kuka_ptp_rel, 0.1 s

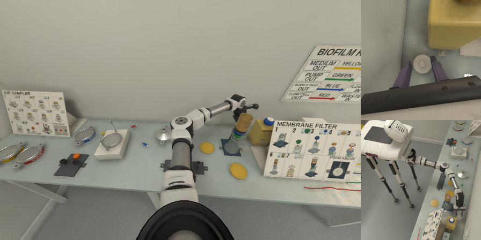R joints -10 82 85 67 91 62 18, 858 -362 94, 15 -48 -86, -95 -30 0, 42. Torso joints 631. Base. Camera 253 7 649, 74 6 -67, 8 -100 0

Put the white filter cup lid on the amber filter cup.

PTP_REL {A1 0.15, A2 -0.65, A3 0.42, A4 -0.38, A5 0.28, A6 -0.68, A7 0.30}
